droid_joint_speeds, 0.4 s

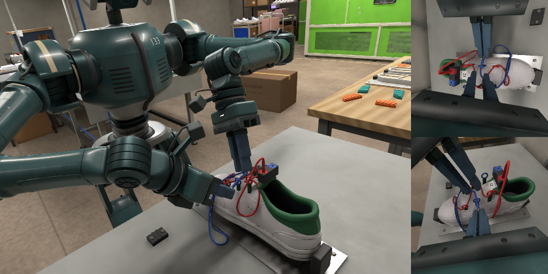R joints 69 45 -75 96 -73 50 -53, 509 -65 122, 14 76 -64, 99 -6 14, 2. L joints 88 22 -86 102 -113 76 -21, 504 -8 152, 41 -22 -88, -88 16 -45, 15. Torso joints 391. Base. Camera 822 -339 447, -71 55 -44, 65 76 -11

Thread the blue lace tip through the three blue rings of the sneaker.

[0.35, -0.03, -0.18, 0.03, -0.21, 0.32, 0.32, 1.00, -0.17, 0.29, 0.23, 0.14, 0.09, -0.40, -0.06, 0.86, 0.002, 0.000, 0.000, 0.000]
